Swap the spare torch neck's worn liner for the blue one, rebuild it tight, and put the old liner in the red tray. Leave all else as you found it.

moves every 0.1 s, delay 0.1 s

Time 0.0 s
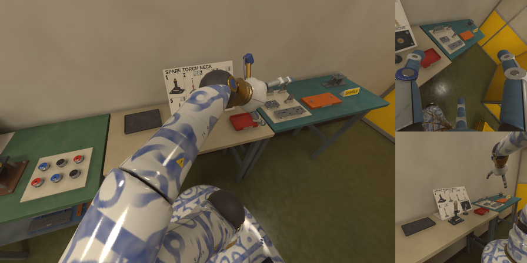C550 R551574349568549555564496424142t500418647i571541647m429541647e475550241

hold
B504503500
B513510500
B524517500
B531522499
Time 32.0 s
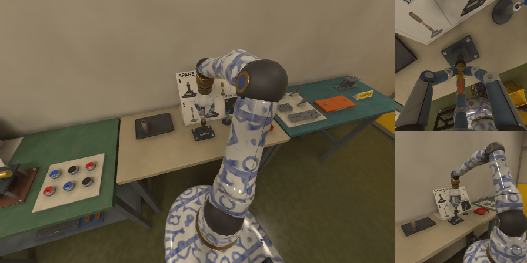C550 R506632390500600500573500432012t500485646i512507646m488507646e531542318

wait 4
R500500500500490500500
R500500500500469500500
R500499499500454500500e512504502
R500500499500449499500
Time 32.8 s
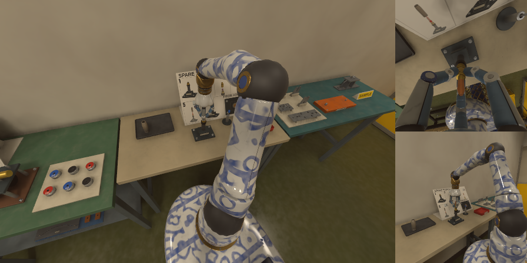C550 R506632390500600500591500458012t500486646i512507646m487507646e534543318

R500500499499449499500e514506504
R500500499499449500500
R500500500499449500500i485492492
R500500499499448500500e516508505
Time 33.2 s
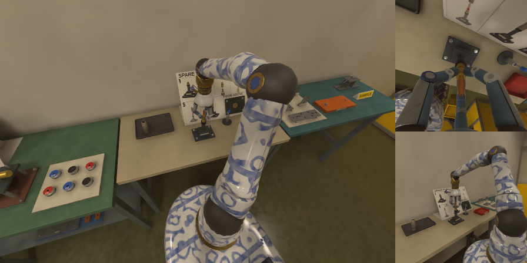C550 R506632390501600500590499543012t500486646i512507646m488507646e539545320

R500500499499449500500
R500500500499449500500t500512494i484491491m515493492e517510506
R500500500499449500500
R500500500500449500500e517513506
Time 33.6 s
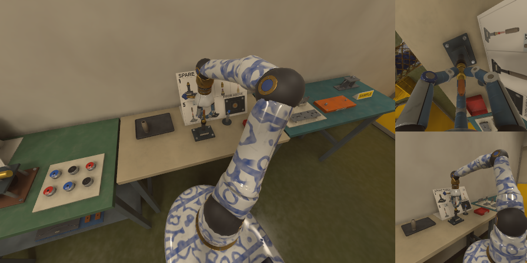C550 R506632390501600500542500591012t500486646i511508646m487508646e546550323

R500501500500449500500
R500501500499449500500
R500501500499449499500e515515508
R500501500499449499500
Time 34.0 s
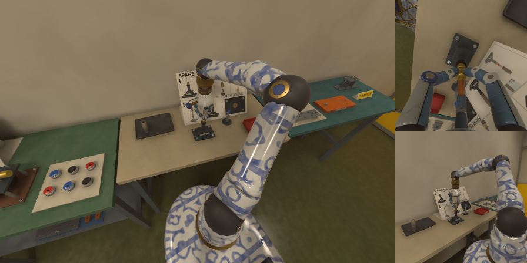C550 R506632390501600500457500590012t500486646i511508646m487508646e553556325

R500501500499449500500e514517508
R499501500499449500500i486491491m516493491
R499501500499449500500e512517509
R499501500500448500500
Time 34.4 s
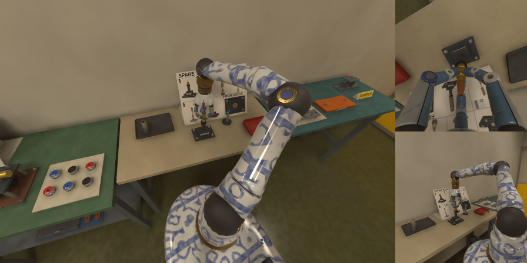C550 R506632390501600500410501543012t500486646i511508646m487508646e559563329

R499501500500448500500e510518508
R499501500499448499500
R498501500499449500500e507518509
R498501499499449500500
